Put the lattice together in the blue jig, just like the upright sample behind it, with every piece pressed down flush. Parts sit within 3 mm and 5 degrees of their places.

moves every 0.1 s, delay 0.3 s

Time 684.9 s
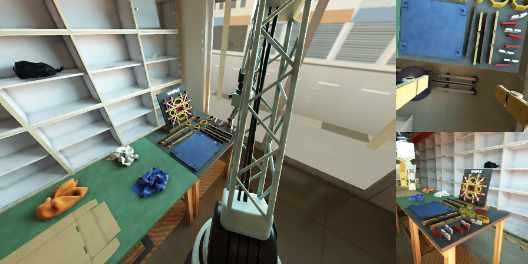C538 R570633444500600500566500575176e549467362

hold
B500498504
B500493514
B500485527
B500477541
B499470554
B498464564
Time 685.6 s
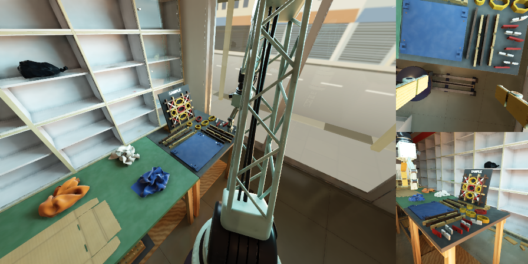C538 R570633444500600500566500575176e550467361

B497459571
B494457576
B491456580
B489457579
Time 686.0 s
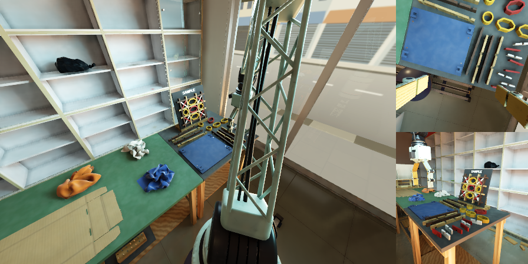C538 R570633444501600500566500575176e550467360

B487459576
B486463570
B486468562
B487475552
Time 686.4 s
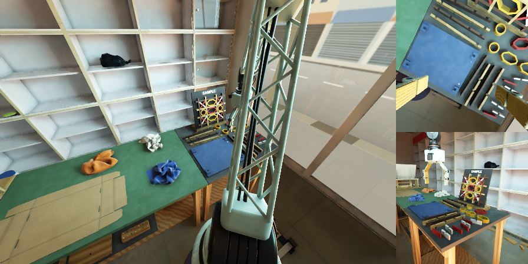C538 R570633444501600499566500575176e549467362

B489482539
B493488526
B497495512
hold
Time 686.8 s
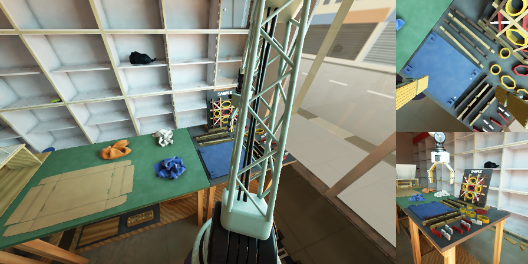C538 R570633444501600500566500575176e549467362

hold
hold
hold
hold
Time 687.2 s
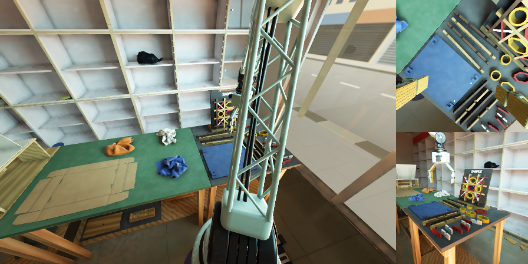C538 R570633444500600500566500575176e549467362

hold
hold
R499501502500498500460
R497502505500496500460
R493504509500492500460
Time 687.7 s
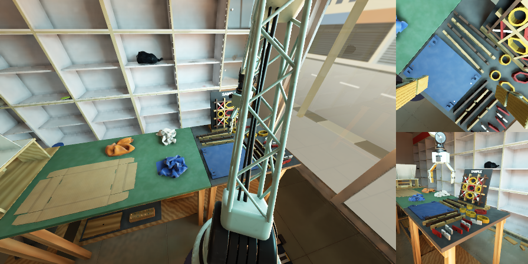C538 R570633444500600500566500575176e549467362

R490506513500488500460
R489507516500485500460
R488508518500484500460
R487508517501484500460
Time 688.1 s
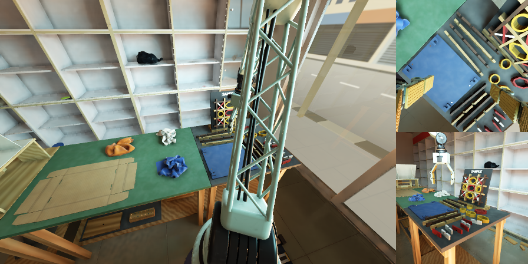C538 R568635448500600500557500582140e548469365

R487508518501484500460
R488507518501484500460
R488508518501484501460
R487509518501484501460
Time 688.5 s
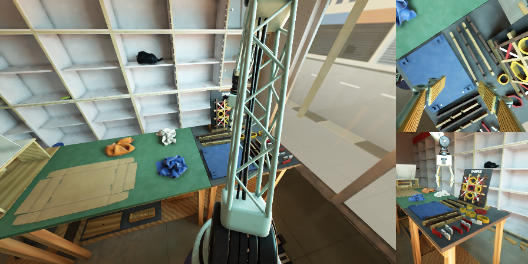C538 R563638455500600499537500593082e546473371

R488508517501484500469
R487507518501484500500
R487508517501484500500
R488508518501484501500
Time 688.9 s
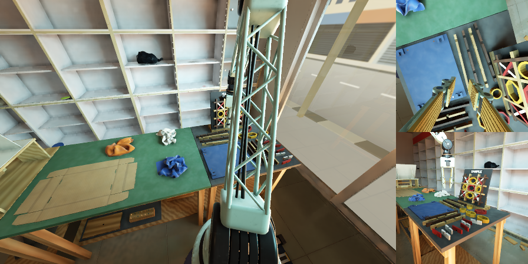C538 R557641462500600499514501599025e544477377

R488507517501484501500
R489507515501486500500
R490506513501488500500
R494504509501492500500
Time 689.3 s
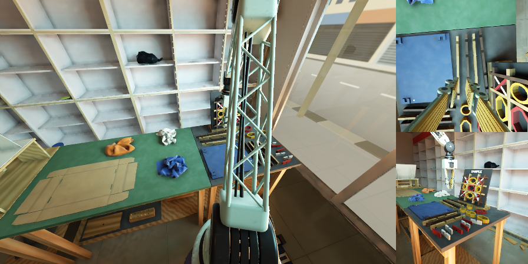C538 R552645470500600499488501599023e541481382

R497503506501495501500
hold
hold
hold
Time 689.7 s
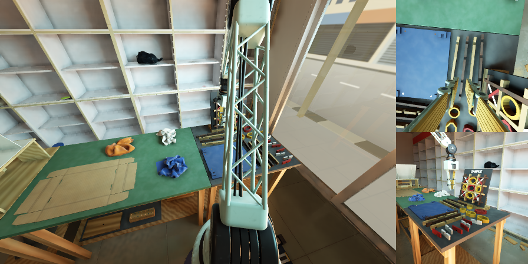C538 R549646473500600499477501597023e540484386

R500501500
R500506500e499506500
R500514500e499514500
R500522500e500521501
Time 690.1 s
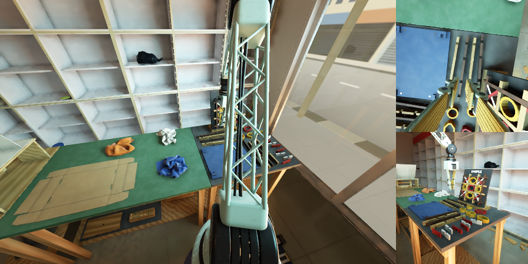C538 R549647474500600500477500597023e540484386

R500527500e500524502
R500526500e500524502
R500523500e499522500
R500520500e499521499
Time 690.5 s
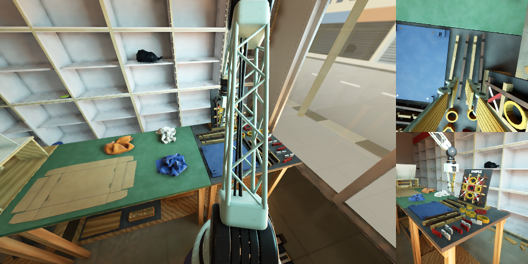C538 R549648474500600500477500597023e540485386

R500521500e499521500
R500521500e499521500
R500521500e499521500
R500520500e499521499
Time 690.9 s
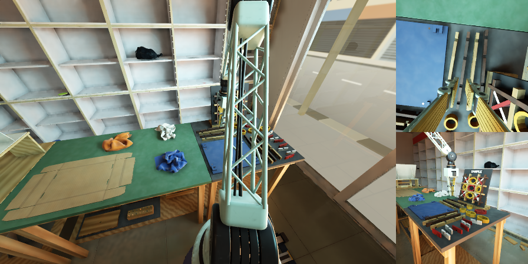C538 R549648474500600500477500597023e540484386

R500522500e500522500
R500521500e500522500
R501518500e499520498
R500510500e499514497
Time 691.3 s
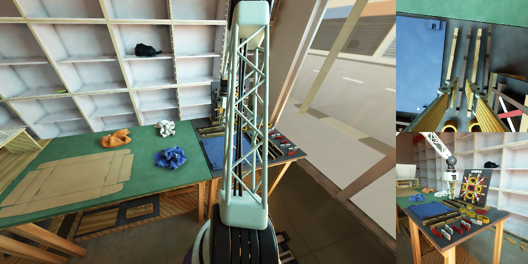C538 R549648474500600500477500597023e540483386

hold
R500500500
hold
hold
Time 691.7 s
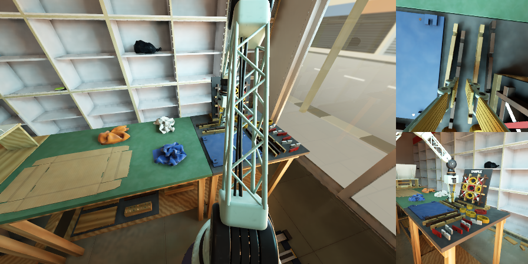C538 R549646474500600500477500597023e540484385

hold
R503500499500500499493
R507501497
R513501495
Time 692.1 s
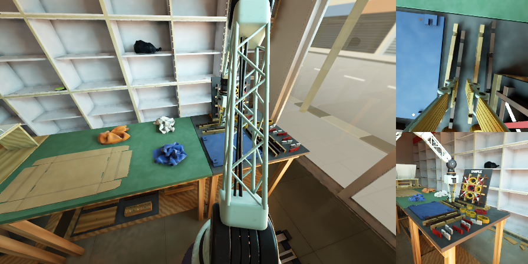C538 R549646474500600500477500597023e540484385

R516501494
R513500495
R508500497
R504500499
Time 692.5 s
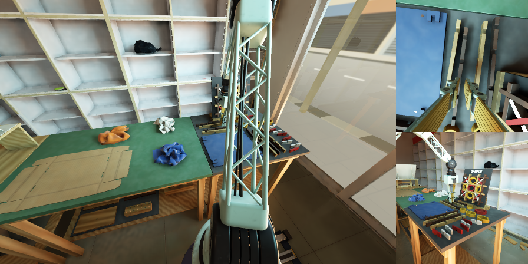C538 R554647472500600500477500597016e542483385

hold
hold
hold
R500504500499499500500
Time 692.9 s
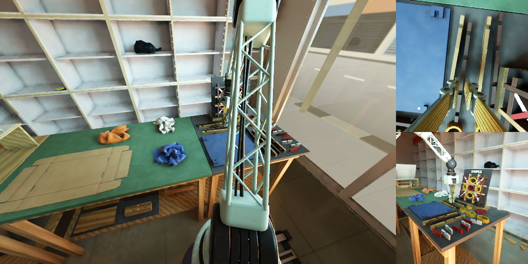C538 R556646471500600500477500597016e543483384

R500508500
R500512500
R500512499
R500510500
R500507500
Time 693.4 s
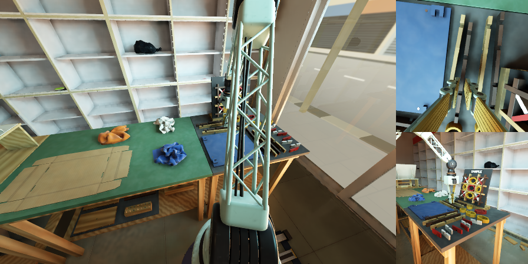C538 R556649471500600499476501597016e543485386

R500503500
hold
hold
R500500500500500500484
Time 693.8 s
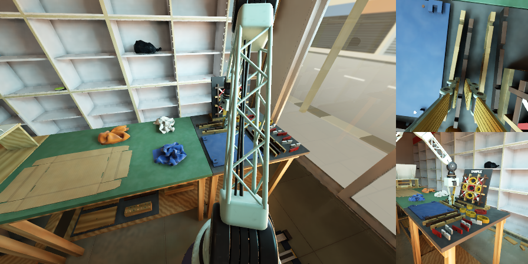C538 R556652471500600499476501597016e544486387

hold
hold
hold
hold
hold
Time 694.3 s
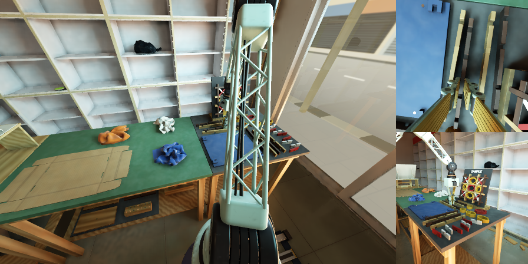C538 R556652471500600499476501597011e544486387

R500498500
R500493500
R500483499
R500472497
R500470488
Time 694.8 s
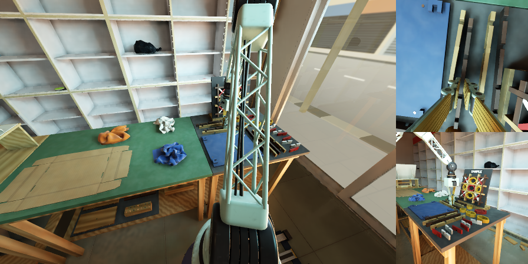C538 R556651471500600499476501597010e544486387

R501477472
R501487458500499500500
R500494452
R500503456
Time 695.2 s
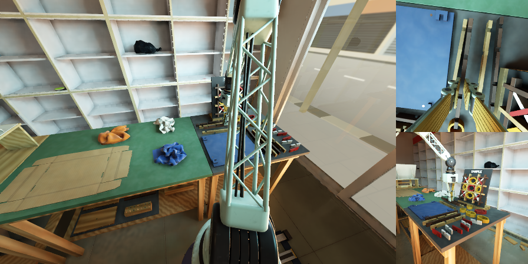C538 R556641466501600500476500597010e543478378

R500512467497499501500
R500516480
R500515492
R500509498
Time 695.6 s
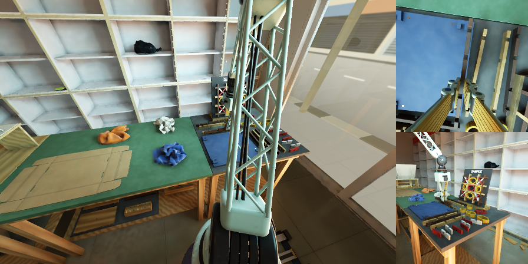C538 R556641448500600502475498597010e543470368

R500503500
hold
hold
R500504502493500497500
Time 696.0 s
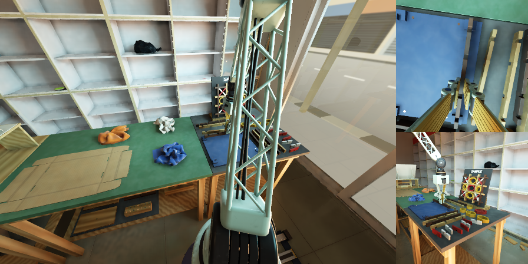C538 R556646446500600499475501597010e544472370

R501507503487500495500
R499508504488500496500
R497504501
R497504501
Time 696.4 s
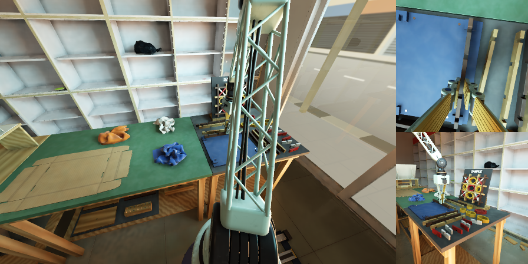C538 R557647446502600491475509596010e543475375

R499504503502500501500
R500505501506500502500
R501506498511500503500
R501504497511500503500
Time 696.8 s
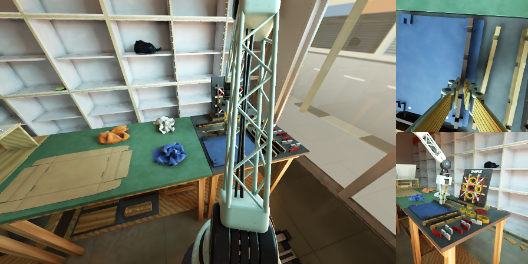C538 R556648448504599487475514596011e542478379

R502503498506500502500
R501504500
hold
R500503500500500500500
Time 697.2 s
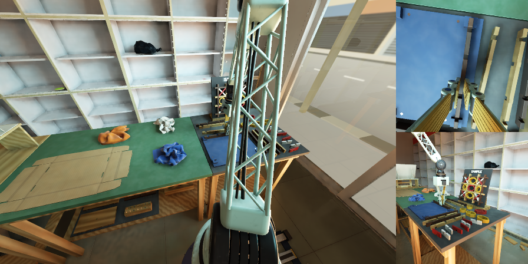C538 R556650446501600500475500597011e544474373

hold
hold
R500503500499500500510
hold
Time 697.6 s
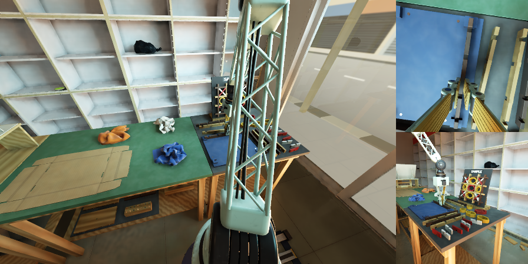C538 R556650446500600501475499597010e544473372

hold
hold
hold
hold
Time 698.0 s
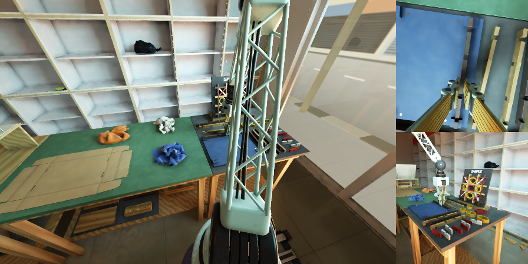C538 R556650446500600500475500597021e544474373

R500499500
R500495500
R499488501
R495479503
R488473506500499500503
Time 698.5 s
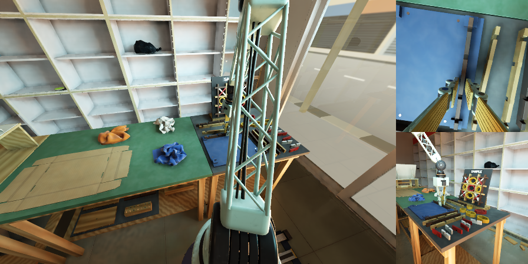C538 R556650446500600500475500597021e544474373

R475476512
R464483518500499500500
R456493523499499500500
R454498524500498500500
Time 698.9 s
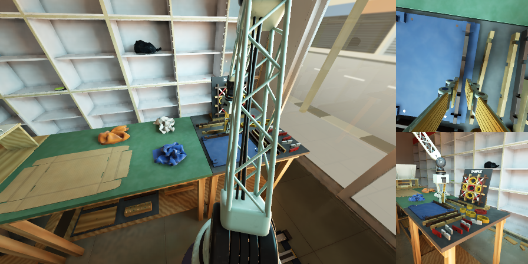C538 R551640449500600500474500597024e540470368

R454501527500498501500
R456500529500498501500
R459500534
R464502538501498502500
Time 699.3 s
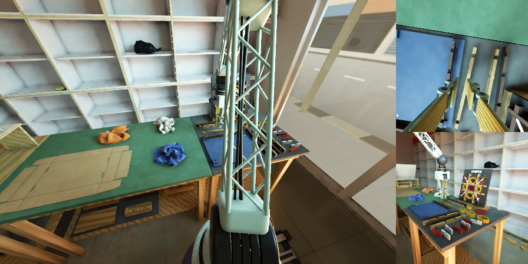C538 R535638457502600500472501596024e530473373

R474504543
R483507544501498502500
R490515535
R495521523502499501500
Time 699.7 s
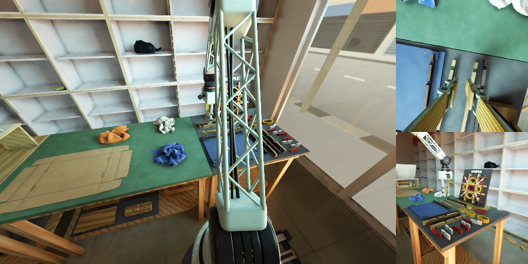C538 R518638474501600499470501595024e522480382

R498520512
R500514505
R500506500
R500503499
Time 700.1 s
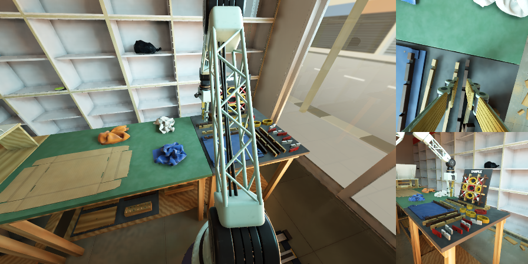C538 R515644484501600498468502595024e520490392

hold
hold
R501503501
R501507501500501500500
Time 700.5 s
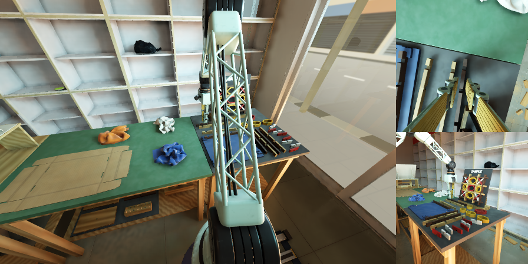C538 R515647485500600500468500595024e520490392

R500512501
R500513500
R500511500
R500507500
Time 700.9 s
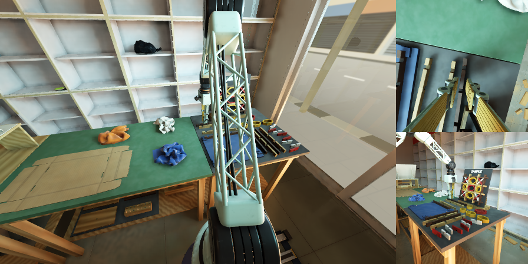C538 R515649485500600500469500595024e521491393

hold
hold
R500500499501500500476
R500500500
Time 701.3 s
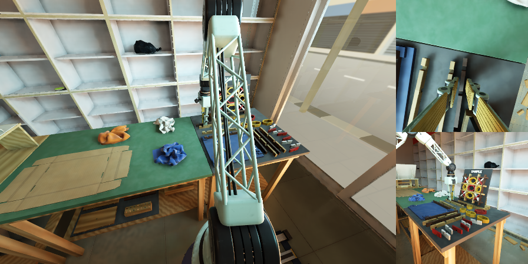C538 R515653485500600500469500595024e520492394

hold
hold
hold
hold
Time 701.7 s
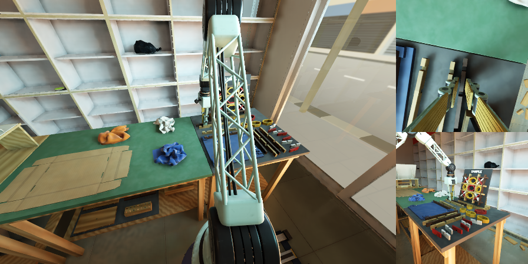C538 R515653485500600501469499595011e520492394

R500499499
R501495497
R502490495
R502483493
R502479491499500500500
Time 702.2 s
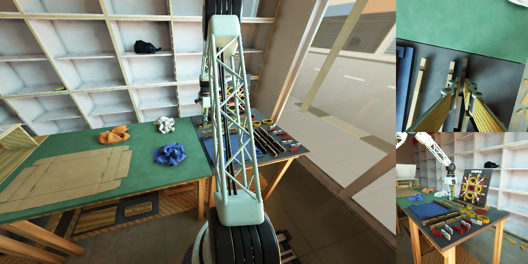C538 R515652484500600501469499595010e521491393

R505476481
R509477470
R513483457499501500500
R516491450
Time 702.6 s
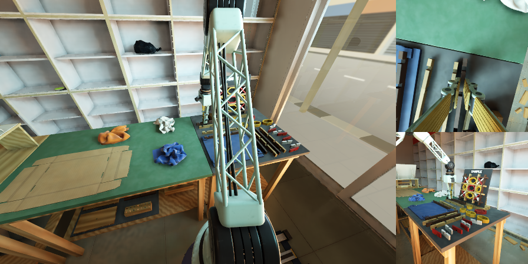C538 R516645481500600501469499595010e522485387

R517498446498501500500
R517499444498501500500
R516500443
R517499443498501499500
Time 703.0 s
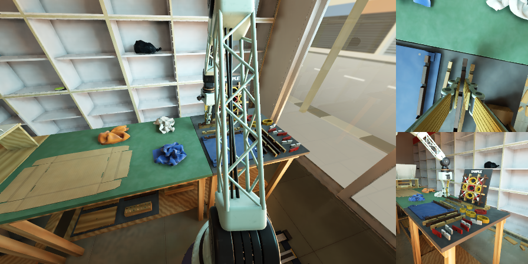C538 R522639463500600502470498595010e525473374

R517500444
R517500444497501499500
R517500444
R517499444497501499500
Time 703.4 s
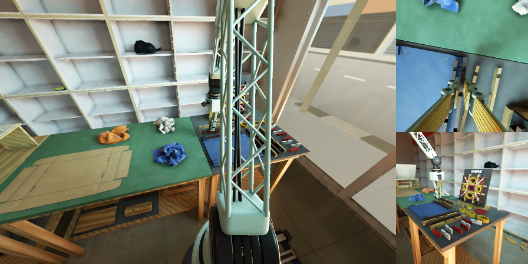C538 R529639440499600503472497596010e529464360

R517500444
R517500444498501499500
R517501446
R516503448498501499500
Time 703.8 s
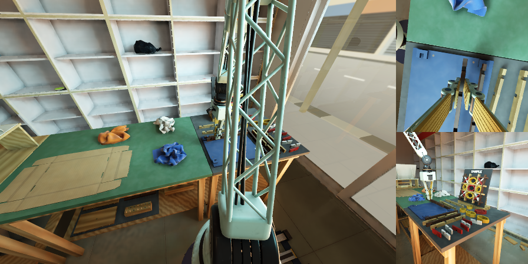C538 R537639414500600502473498596010e533457347

R513508456497501499500
R510512465497501499500
R506514479
R503513491
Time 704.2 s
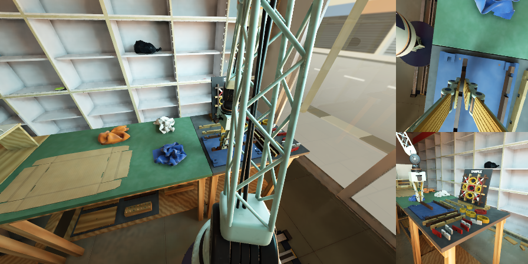C538 R542640395499600502474498597010e536452336

R501508499
hold
hold
hold
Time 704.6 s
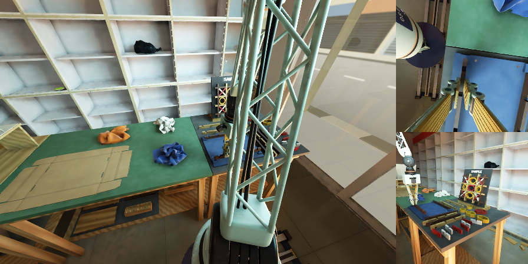C538 R545646387500600500475500597010e537454339

R500503501493500498500
R501506503487500496500
R499507503488500496500
R497504501494500498500
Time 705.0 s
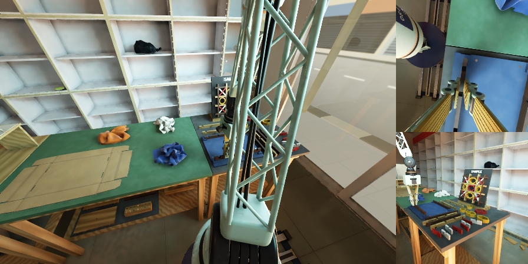C538 R545646388501600498474502597010e537454341

R496502501
R499502503502500501500
R500503501506501503500
R501504497511500503500
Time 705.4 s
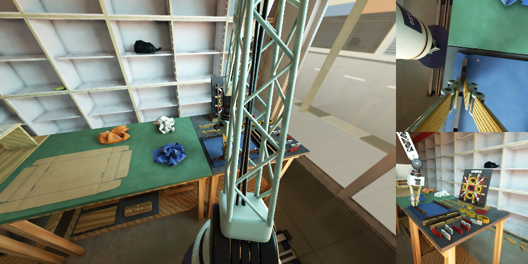C538 R544648388505599486475515596011e535458349

R501504497511500503500
R501505498506500501500
R501504499502500501500
hold
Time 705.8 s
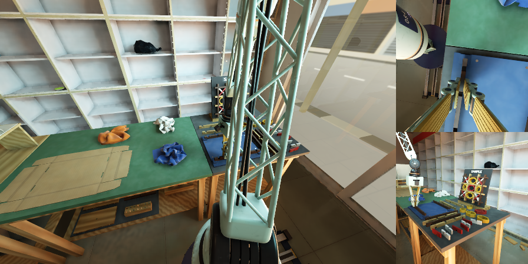C538 R544649388501600499475502597011e537456344

hold
hold
R500502500500500500510
hold
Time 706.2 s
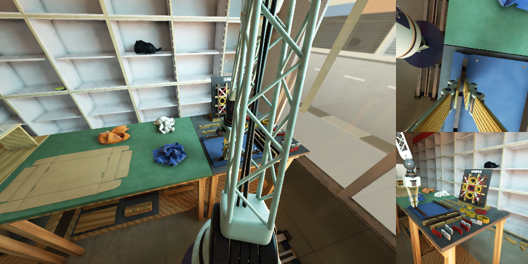C538 R545650387500600501475500597011e538456344

hold
hold
R500496499
R500490500
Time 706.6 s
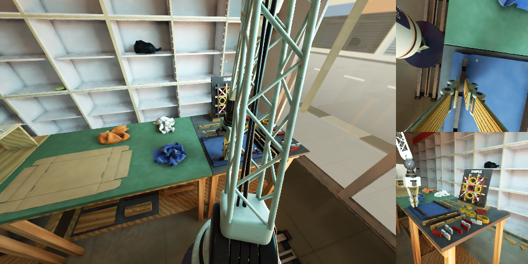C538 R545650388500600500475500597021e538456344

R504480502500502500500
R511472506500505500500
R522472511499510500503
R532482517499515500500
